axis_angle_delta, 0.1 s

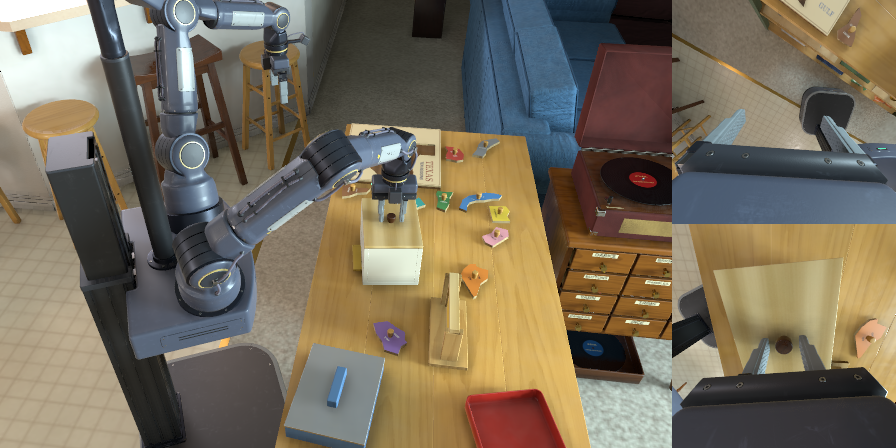R 550 -48 158, -1 0 -100, 95 -30 -1, 43. L 380 461 294, 0 0 -100, 0 -100 0, 110. Base. Camera 49 -1127 1145, 23 72 -65, 95 -31 0

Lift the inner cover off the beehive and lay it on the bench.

right position: 0.0 0.0 -0.3; rotation: -0.31 -0.38 -0.87 0.1; gripper: 0.3
left position: 0.0 0.0 0.0; rotation: 0.74 -0.68 -0.02 0.1
base: 0.0 0.0 0.0
